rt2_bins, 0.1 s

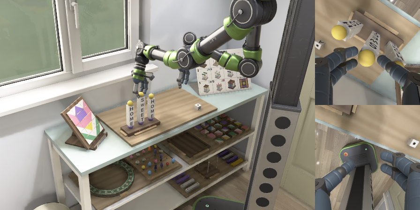R 383 -215 278, 0 0 -100, -16 -99 0, 43, tips 0 -31 145, 12 29 147, -12 29 146. L 585 -101 240, -3 -16 -99, 20 97 -16, 32, tips 0 25 145, 12 -24 146, -12 -24 147. Base. Camera 104 1421 1075, 21 -84 -49, -96 -26 3

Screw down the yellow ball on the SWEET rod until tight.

0 128 128 128 128 128 128 167 128 128 128 128 128 128 128 128 128 127 128 128 127 128 174 189 128 128 128 128 128 128 128 128 128 128 128 128
